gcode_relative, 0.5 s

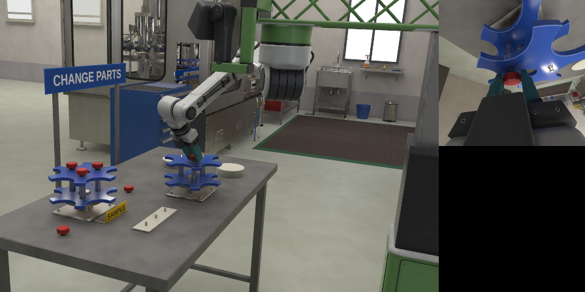R 682 -219 165, -20 -49 -85, 93 -36 -1, 37. Base. Camera 60 1253 604, 33 -91 -24, -94 -35 5

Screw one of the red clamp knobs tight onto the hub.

G91 G1 X-0.2 Y-0.2 Z0.7 A2.4 B-1.1 C8.7 S45.7
